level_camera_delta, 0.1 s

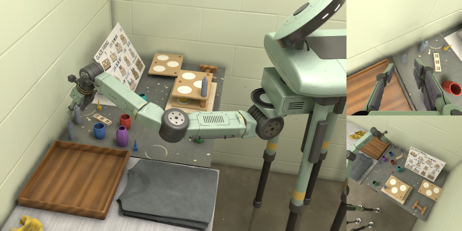R -373 966 1360, -39 87 30, 61 0 79, 48. Base. Camera 1158, 2 59 81, 100 -3 0

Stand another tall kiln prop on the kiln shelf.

R500499498500500500500 B503484474
